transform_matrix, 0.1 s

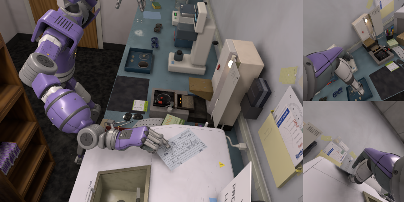R 553 -676 293, 87 -12 -47, 47 -6 88, 15, tips 15 25 124, 15 68 126, 6 44 74, -10 40 66. L 355 -16 443, 0 0 -100, -100 0 0, 96, tips 15 12 123, 21 -106 124, 4 -106 125, -13 -107 122. Camera 504 -1070 869, 0 72 -70, 99 8 8
right matrix: 0.134 0.468 0.873 0.553 0.991 -0.061 -0.120 -0.676 -0.003 0.882 -0.472 0.293; gripper: 0.015; thumb: 0.015 0.025 0.124; index: 0.015 0.068 0.126; middle: 0.006 0.044 0.074; ring: -0.010 0.040 0.066
left matrix: 0.001 -1.000 0.001 0.355 -1.000 -0.001 -0.001 -0.016 0.001 -0.001 -1.000 0.443; gripper: 0.096; thumb: 0.015 0.012 0.123; index: 0.021 -0.106 0.124; middle: 0.004 -0.106 0.125; ring: -0.013 -0.107 0.122

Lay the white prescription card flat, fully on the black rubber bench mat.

right matrix: 0.134 0.468 0.874 0.555 0.991 -0.061 -0.119 -0.676 -0.002 0.882 -0.472 0.293; gripper: 0.016; ring: -0.010 0.040 0.065
left matrix: 0.002 -1.000 0.000 0.355 -1.000 -0.002 -0.001 -0.016 0.001 0.000 -1.000 0.443
